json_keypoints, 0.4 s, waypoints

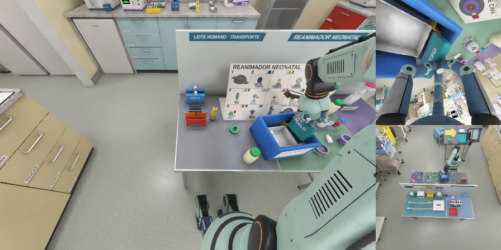R 358 -330 160, -10 -44 -89, 9 -90 43, 12, tips 0 -13 146, 13 6 146, -13 8 146. Base. Head -3 55. Camera 51 206 593, 57 -3 -82, -5 -100 0
{"arm": {"points": [370.3, -277.0, 267.1, 356.5, -315.2, 153.0, 359.5, -344.1, 166.9], "thumb": [0.0, -12.8, 145.5], "index": [12.9, 6.0, 146.0], "middle": [-13.2, 7.7, 146.0]}, "base": [0.0, 0.0, 0.000], "head": [-0.050, 0.958]}

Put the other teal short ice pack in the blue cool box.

{"arm": {"points": [368.2, -276.7, 253.1, 355.1, -320.5, 141.7, 356.9, -338.5, 150.3], "thumb": [1.0, -4.0, 141.5], "index": [-1.1, 2.0, 139.0], "middle": [2.6, -1.2, 136.3]}, "base": [-0.6, 0.0, 0.000]}
